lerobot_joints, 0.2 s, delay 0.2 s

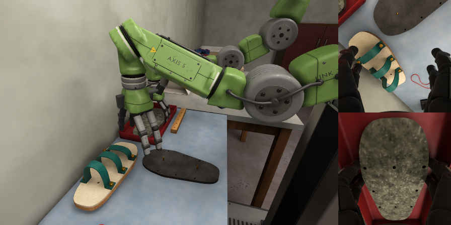R joints -4 8 36 46 147 109 -30, 554 -155 799, 0 3 -100, -100 2 0, 115, tips 18 -66 147, 18 65 147, -18 67 147, -18 -68 147. L joints -2 -16 63 65 59 -146 25, 478 182 924, -1 -1 -100, -81 59 0, 126, tips 18 74 146, 18 -73 147, -18 -74 147, -18 74 146. Torso joints 762. Base. Camera 285 569 1224, 23 -85 -47, -96 -27 2
{"right_j1.pos": -4.2, "right_j2.pos": 8.3, "right_j3.pos": 35.6, "right_j4.pos": 46.5, "right_j5.pos": 146.7, "right_j6.pos": 109.3, "right_j7.pos": -29.9, "right_grip.pos": 91, "right_thumb_x.pos": 18.5, "right_thumb_y.pos": -65.9, "right_thumb_z.pos": 146.9, "right_index_x.pos": 18.4, "right_index_y.pos": 65.2, "right_index_z.pos": 147.1, "right_middle_x.pos": -18.4, "right_middle_y.pos": 67.0, "right_middle_z.pos": 147.0, "right_ring_x.pos": -18.4, "right_ring_y.pos": -67.8, "right_ring_z.pos": 146.7, "left_j1.pos": -2.1, "left_j2.pos": -16.0, "left_j3.pos": 62.8, "left_j4.pos": 64.7, "left_j5.pos": 59.1, "left_j6.pos": -146.2, "left_j7.pos": 24.8, "left_grip.pos": 100, "left_thumb_x.pos": 18.2, "left_thumb_y.pos": 73.9, "left_thumb_z.pos": 146.3, "left_index_x.pos": 18.4, "left_index_y.pos": -73.1, "left_index_z.pos": 146.6, "left_middle_x.pos": -18.4, "left_middle_y.pos": -73.6, "left_middle_z.pos": 146.7, "left_ring_x.pos": -18.4, "left_ring_y.pos": 73.9, "left_ring_z.pos": 146.4, "t1.pos": 762.4, "forward.pos": 0.0, "left.pos": 0.0, "turn_left.pos": 0.0}

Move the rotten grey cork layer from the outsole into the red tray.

{"right_j1.pos": -4.4, "right_j2.pos": 7.2, "right_j3.pos": 37.9, "right_j4.pos": 47.3, "right_j5.pos": 144.7, "right_j6.pos": 112.3, "right_j7.pos": -31.1, "right_grip.pos": 95, "right_thumb_x.pos": 18.5, "right_thumb_y.pos": -69.3, "right_thumb_z.pos": 147.9, "right_index_x.pos": 18.4, "right_index_y.pos": 67.5, "right_index_z.pos": 148.1, "right_middle_x.pos": -18.4, "right_middle_y.pos": 70.3, "right_middle_z.pos": 148.0, "right_ring_x.pos": -18.4, "right_ring_y.pos": -70.1, "right_ring_z.pos": 147.6, "left_j1.pos": 0.8, "left_j2.pos": -1.7, "left_j3.pos": 56.5, "left_j4.pos": 52.3, "left_j5.pos": 51.1, "left_j6.pos": -136.2, "left_j7.pos": 39.0, "left_grip.pos": 100, "left_thumb_x.pos": 18.2, "left_thumb_y.pos": 74.0, "left_thumb_z.pos": 146.3, "left_index_x.pos": 18.4, "left_index_y.pos": -73.2, "left_index_z.pos": 146.5, "left_middle_x.pos": -18.4, "left_middle_y.pos": -73.7, "left_middle_z.pos": 146.6, "left_ring_x.pos": -18.4, "left_ring_y.pos": 74.0, "left_ring_z.pos": 146.4, "t1.pos": 762.5, "forward.pos": 0.1, "left.pos": -0.2, "turn_left.pos": 0.0}
